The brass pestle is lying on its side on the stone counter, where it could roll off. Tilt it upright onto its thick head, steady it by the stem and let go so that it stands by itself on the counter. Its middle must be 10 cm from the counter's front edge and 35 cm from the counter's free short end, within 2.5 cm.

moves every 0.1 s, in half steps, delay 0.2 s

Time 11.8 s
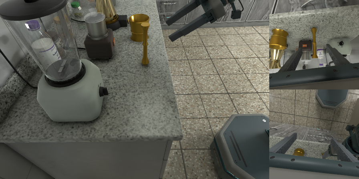C546 R568547426500600500498500400128e614491497 L529572393421561506499509400090e580516306

hold
hold
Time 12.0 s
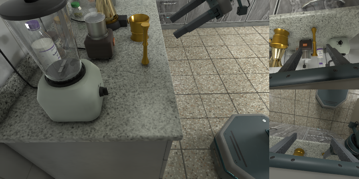C546 R568547426500600500498500400128e614491497 L532570393421561506499508400090e580514306

hold
hold
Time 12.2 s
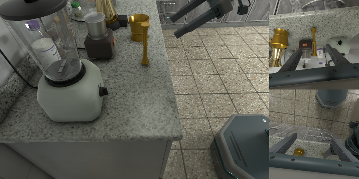C546 R568547426500600500498500400128e614491497 L532570393421561506499508400090e581514306

hold
hold
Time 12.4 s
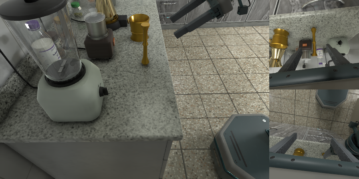C546 R568547426500600500498500400128e614491497 L532570393421561506499508400090e581514306

hold
hold
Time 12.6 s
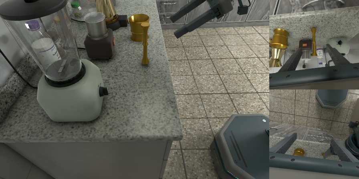C546 R568547426500600500498500400128e614491497 L532570393421561506499508400090e581514306

hold
